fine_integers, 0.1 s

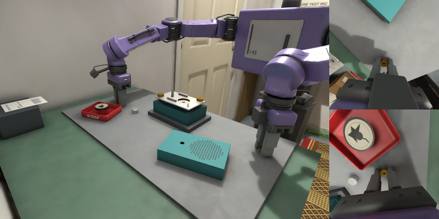R 648 -254 23, -1 0 -100, 19 -98 0, 21. L 419 225 24, 0 0 -100, -48 -88 0, 21. Base. Camera 866 448 325, -47 -78 -42, -86 51 2
64808,-25445,2314,31225,3053,-93,2140,41868,22549,2359,30434,-7692,17,2131,0,0,0

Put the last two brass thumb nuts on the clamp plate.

64797,-25495,2922,31220,3057,-69,1342,41889,22495,2917,30431,-7692,42,1247,0,-1,-1
